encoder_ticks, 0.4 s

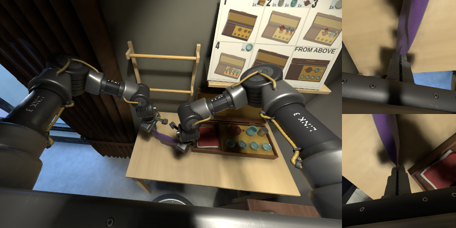R joints 86 1 -120 106 -63 -23 129, 430 -37 122, 19 3 -98, 89 -43 16, 2. L joints 88 17 -122 98 -52 -13 52, 516 135 123, 14 -7 -99, -89 44 -16, 2. Torso joints 894. Base. Head 5 52. Camera 126 5 764, 62 5 -78, 8 -100 0
3026,2055,678,3257,1336,1783,3521,2,3051,2245,659,3161,1451,1897,2641,2,894,0,0,2048,2099,2634

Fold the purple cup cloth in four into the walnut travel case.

2988,2023,662,3258,1327,1734,3559,4,3021,2271,647,3201,1473,1839,2641,4,894,0,0,2048,2099,2634
